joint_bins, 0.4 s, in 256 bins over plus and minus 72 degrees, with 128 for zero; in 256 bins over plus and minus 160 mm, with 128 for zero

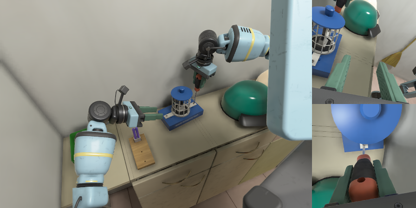R joints 123 28 -97 75 -83 90 -47, 591 -183 193, 9 -3 -100, 99 7 9, 31. L joints 87 34 -54 76 130 -80 -52, 535 93 218, -23 -90 -36, -96 15 24, 44. Torso joints 467. Base. Camera 168 308 690, 61 -36 -71, -56 -83 -6

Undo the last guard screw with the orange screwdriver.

129 128 126 127 130 127 208 0 128 128 128 128 128 128 128 101 128 128 128 128
